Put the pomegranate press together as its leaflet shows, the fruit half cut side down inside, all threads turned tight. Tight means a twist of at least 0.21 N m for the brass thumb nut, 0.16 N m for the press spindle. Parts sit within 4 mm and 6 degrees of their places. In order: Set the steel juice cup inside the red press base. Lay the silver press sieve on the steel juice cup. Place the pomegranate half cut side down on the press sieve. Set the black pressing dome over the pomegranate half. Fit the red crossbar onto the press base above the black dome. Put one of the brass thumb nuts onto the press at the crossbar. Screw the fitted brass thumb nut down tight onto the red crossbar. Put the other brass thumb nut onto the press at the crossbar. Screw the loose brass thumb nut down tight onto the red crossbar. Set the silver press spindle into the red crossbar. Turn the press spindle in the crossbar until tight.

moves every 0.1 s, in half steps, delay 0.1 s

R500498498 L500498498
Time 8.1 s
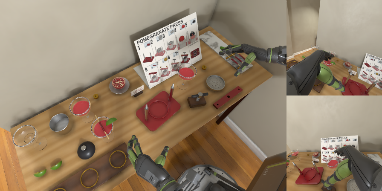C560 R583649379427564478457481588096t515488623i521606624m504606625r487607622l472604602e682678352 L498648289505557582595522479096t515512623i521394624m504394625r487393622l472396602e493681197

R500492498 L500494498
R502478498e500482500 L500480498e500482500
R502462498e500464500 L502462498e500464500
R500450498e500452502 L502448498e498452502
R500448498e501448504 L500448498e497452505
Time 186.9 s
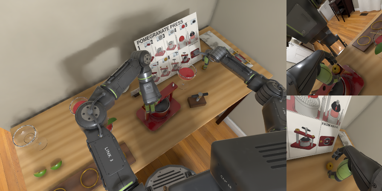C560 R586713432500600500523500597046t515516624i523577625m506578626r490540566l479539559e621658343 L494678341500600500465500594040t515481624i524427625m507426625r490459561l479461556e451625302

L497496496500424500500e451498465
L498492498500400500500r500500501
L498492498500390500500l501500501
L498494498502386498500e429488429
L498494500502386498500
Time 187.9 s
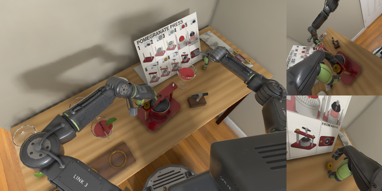C560 R585713432500600500523500597046t515516624i523577625m506578626r490540566l479539559e621658343 L493678341500600500412500452039t515481624i524426625m507426625r490460566l479461559e425615274

L502496498500442498500
L500498498500444500500e520454499
L499498496500440500500e507490505
L499500496498434498500e496526513
L498498500500432498500e499530522
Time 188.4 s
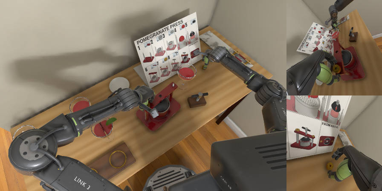C560 R586713432500600500523500597046t515516624i523577625m506578626r490540566l479539559e621658343 L494678341500600500453500412039t515481624i524426625m507426625r490460566l479461559e429602271

L498498500500426500500
L500496500500412500500
L502498498500398498500e560482566
L501500496500390498500
L501498496500388500500e585486575
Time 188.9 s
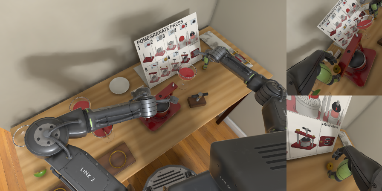C560 R585713432500600500523500597046t515516624i523577625m506578626r490540566l479539559e621657343 L493678341501600500528500404039t515481624i524426625m507426625r490460566l479461559e435603282

L501500496498386500500
L499500496498386498500e581504561
L499504494498386498500
L499506492498390498500
L499506492498406498500e551510529
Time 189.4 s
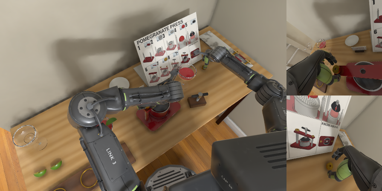C560 R586713432500600500523500597046t515516624i523577625m506578626r490540566l479539559e621657343 L493678341500600501597500477039t515481624i524426625m507426625r490460566l479461559e456603299

L499502496498428500500e543494516
L500498498500460500500
L499498496500486500500
hold
hold
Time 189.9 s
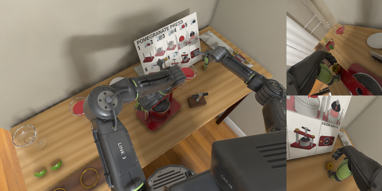C560 R586713432500600500523500597046t515516624i523577625m506578626r490540566l479539559e621658343 L493679341499600500595500532039t515481624i524426625m507426625r490460566l479461559e463604303

hold
hold
L500500498
hold
hold
Lt500498500i500501500m500501500
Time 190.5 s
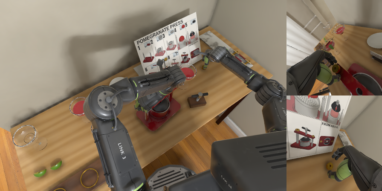C560 R586713432500600500523500597046t515516624i523577625m506578626r490540566l479539559e621658343 L493679341499600500595500531039t515481624i524426625m507426625r490460566l479461559e464605303

L500498500t500489500i500511500m500511500
L501498504t501489498i500505499m499505498r500500499l500500499
Lt500496500i500503500m499504500r500501500l500501500
L498498498500506500500t501498500i500501500m500502500
L498498498500530500500t502482495i499510498m500511497r500500499l500500499
L498498498502558500500t504466486i498518495m499518493r500500497l501500497
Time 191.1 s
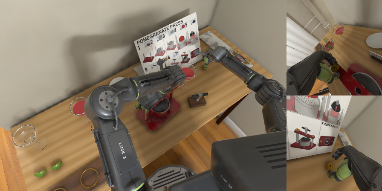C560 R586713432500600500523500597046t515516624i523577625m506578626r490540566l479539559e621658343 L493679342499600500596501529026t515473624i524432625m506432625r490460566l479461559e464605303

L498498498502584500500t503470487i498514495m499516493e470476476
L498496500502600500500t503470488i498514496m500516494r500500497l501500497
L496496501502608502500t503468486i498515495m500516493r500500497
L496494503502610502500t504464484i497517494m500518492r500500497l500500498e432488451
L497494505502608502500t504462482i497517494m500518492r500500497l500500498
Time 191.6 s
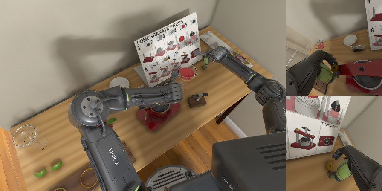C560 R586713432500600500523500597046t515516624i523577625m506578626r490540566l479539559e621658343 L493679341500600500588500453020t515471624i524436625m505435625r490460562l479461555e454600296

L497494505502608502500t504463483i497516494r500500497l500500498e420506437
L497494505502608500500t503466485i498513495m500515493l500499498
L495494505502606500500t503469488i499511496m500513495r499499498e427518430
L495492505504594499500t502473490i499509497m500511496l500499499e451510442
L497492507504578499500t501475491i499508497m501509496l500499499e474494459
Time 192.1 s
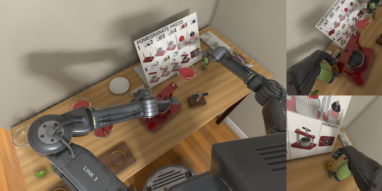C560 R585713432500600500523500597046t515516624i523577625m506578626r490540566l479539559e621658343 L494679341500600499507499400020t516472624i523437625m505436625r490460558l479460552e434602279

L497494507502570500500t499478493i499507498m500508497r500499499
L497492507502566500500t498479493i499506498m500507497l500499499
L497492507504560499500t498477493i499507498r500498499l500499499e480530491
L497494507504558499500t498475491m500508496e475554497
L497494507502560498500t499472490i498509497m500509496
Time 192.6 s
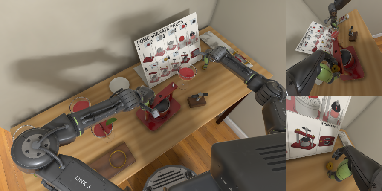C560 R586713432500600500523500597046t515516624i523577625m506578626r490540566l479539559e621658343 L494679341499600499443499418021t517473624i524437625m506436625r490459557l478459551e428604272

L497494507500564498500t499472489i498510497r500499499
L499492506502570498500t499470488i498512496m500511495
L499494506502576498500t499469488i498513496m500512495
L501494504502590500500t498469488e528546555
L501494504500602500500t498471489
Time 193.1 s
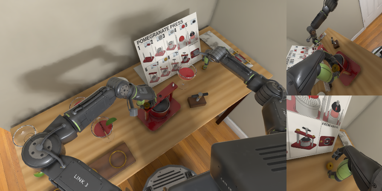C560 R585713432500600500523500597046t515516624i523577625m506578626r490540566l479539559e621658343 L494679341500600499405499467020t517471624i525436625m506436625r490457556l478458551e426620276

L503494504500608498500t497473489i497513496m500512495e559524576
L502494502500610498500t497475490i497512496m500511495
L502494500500610500500t497476491e577506572
L504494499500604500500t497477491i498512496
L504494497500590500500t498476491m499513495
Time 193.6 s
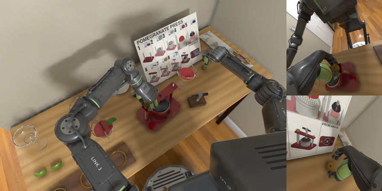C560 R585713432500600500523500597046t515516624i523577625m506578626r490540566l479539559e621658343 L493679341500600500421500562021t516470624i524435625m507434625r490457556l478458551e441626295

L504494497500570500500i498513496e553494535
L504494497500538500500t500475491m499514495
hold
hold
L499498496500500500500
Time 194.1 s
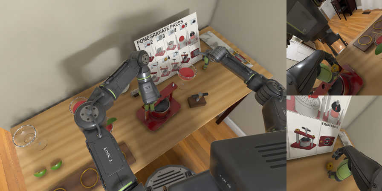C560 R586713432500600500523500597046t515516624i523577625m506578626r490540566l479539559e621658343 L493679341500600500462500592021t514470624i525435625m506434625r490457556l478458551e451625302

hold
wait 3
L499498496
hold
hold
hold
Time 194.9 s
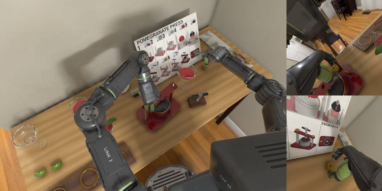C560 R586713432500600500523500597046t515516624i523577625m506578626r490540566l479539559e621658343 L493679341500600500462500592021t514471624i524436625m506434625r490457556l478458551e450626302

Lt501484495i498507498m500508497
Lt500497500i500501500m500501500
Lt500502500i500498500m500498500
Lt500503500i500496500m500496500
Lt500507500i500492500m500492500r500501501l500501501
Lt500508500i500492500m500492500r500501502
Lt501506500i499495500m500496500r500501505l500501504
Lt501502500r500501504
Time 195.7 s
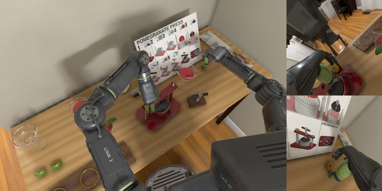C560 R586713432500600500523500597046t515516624i523577625m506578626r490540566l479539559e621658343 L493679341500600500462500592038t514480624i525427625m506425625r490458557l478459552e450626302

L500496498500492500500m500501500r500501507l501501506
L502494498500476500500
L502492498500452500500r500501505l501501504
L502490498500420500500r500500502e451498465
L500490498500398498500e434494449
